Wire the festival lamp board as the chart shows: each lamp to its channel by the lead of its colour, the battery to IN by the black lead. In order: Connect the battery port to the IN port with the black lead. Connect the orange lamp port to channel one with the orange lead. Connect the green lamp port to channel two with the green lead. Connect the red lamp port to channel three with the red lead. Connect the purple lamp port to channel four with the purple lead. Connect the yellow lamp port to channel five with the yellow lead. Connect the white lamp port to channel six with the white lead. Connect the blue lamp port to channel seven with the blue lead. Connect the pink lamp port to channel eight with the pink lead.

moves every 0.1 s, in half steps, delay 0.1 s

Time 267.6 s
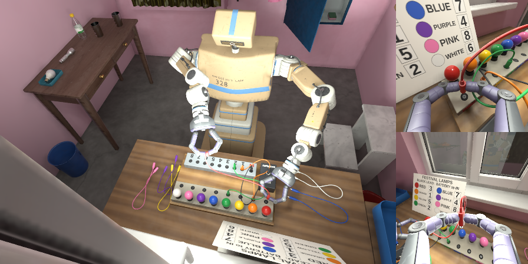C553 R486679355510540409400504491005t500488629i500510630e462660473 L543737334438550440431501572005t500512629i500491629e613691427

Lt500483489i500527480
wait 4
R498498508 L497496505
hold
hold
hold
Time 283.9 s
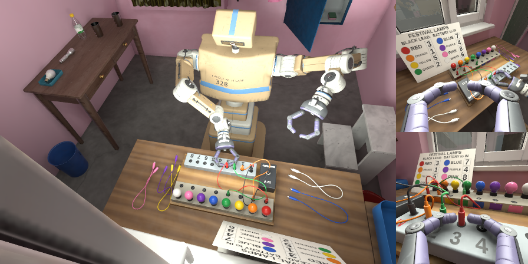C553 R506746379502511401400504498017t500483630i500516631e461694460 L571687376441554440429499570017t500517630i500484631e646668457

R498492531522500502500
R500480546533500501500
R500468560543500501500
R497448565545500502500e485492500
R493430556543500501500e510428509
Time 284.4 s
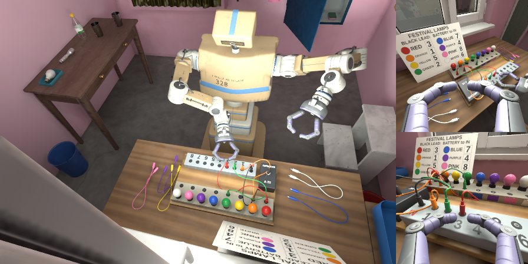C553 R506743389503537407400504498017t500483630i500517631e451696460 L571687376441554440429499570017t500517630i500484631e646668457

R489410543534502503500e513382522
R479398525524502504500e501374535
R464398511512502503500e484386543
R450416501505500503500e469410546
R447440498501500504500e466436541
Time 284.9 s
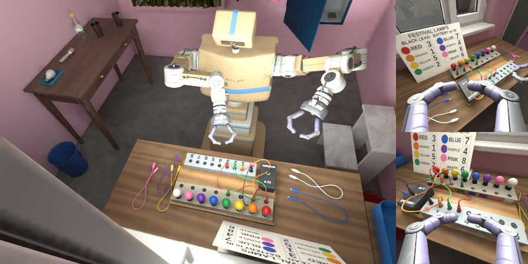C553 R500722397502555417400502499017t500483630i500517631e448668469 L571687376441554440429499570017t500517630i500484631e646668457

R457462497e474462528
R473480499499500502500
hold
hold
hold
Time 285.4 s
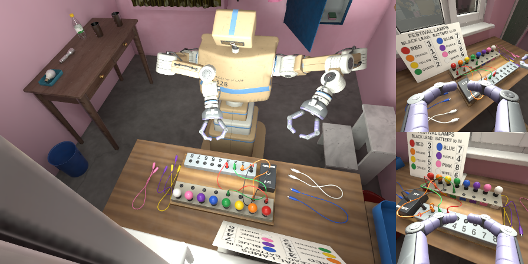C553 R493715396501555417400500498017t500483630i500517631e444663473 L571687376441554440429499570017t500517630i500484631e646668457

B502499500
B508497500
B517494500
B527490501
R496498499 B535487501
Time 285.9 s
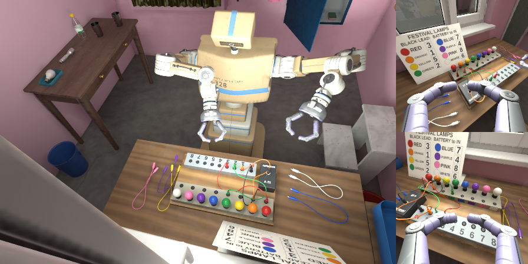C553 R489715390501555417400499498017t500483630i500517631e440663467 L567687371441554440428499570017t500517630i500484631e642668451

B539486501
B542485501
B544484501
B542485501
B538486501
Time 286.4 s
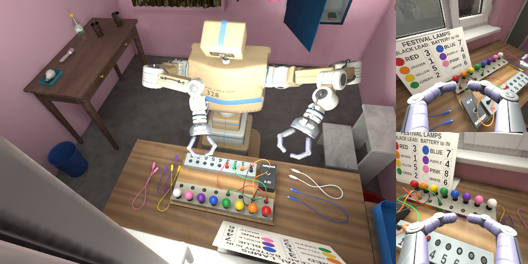C553 R478715373501555417400500498017t500483630i500517631e431663452 L556687354441554440428499570017t500517630i500484631e633668437

B532488500
B524491500
B514495500
hold
hold
